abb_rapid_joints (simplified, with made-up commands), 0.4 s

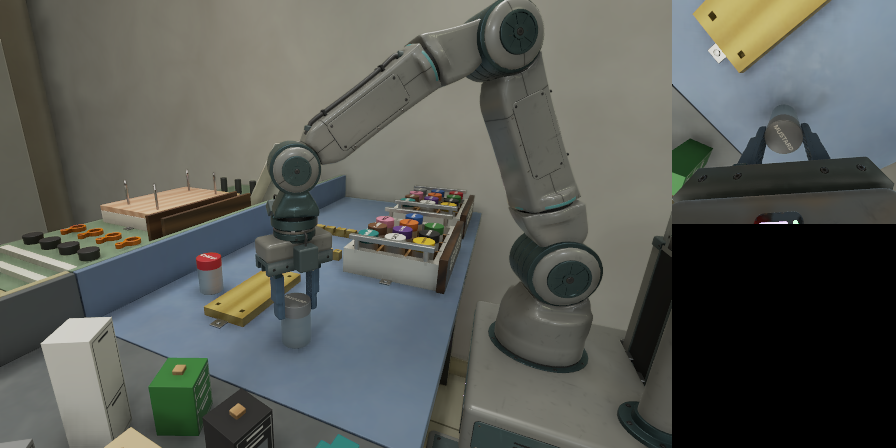R joints -17 18 18 110 -7 53 70, 440 240 67, 0 0 -100, -52 -85 0, 47. Torso joints 366. Base. Camera 181 673 363, 38 -87 -30, -91 -41 2
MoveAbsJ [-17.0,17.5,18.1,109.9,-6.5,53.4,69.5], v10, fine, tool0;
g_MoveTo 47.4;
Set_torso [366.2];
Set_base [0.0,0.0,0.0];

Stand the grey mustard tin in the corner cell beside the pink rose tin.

MoveAbsJ [-15.1,14.1,18.8,107.8,-5.1,58.9,63.9], v100, fine, tool0;
g_MoveTo 37.4;
Set_base [-0.1,0.0,0.0];
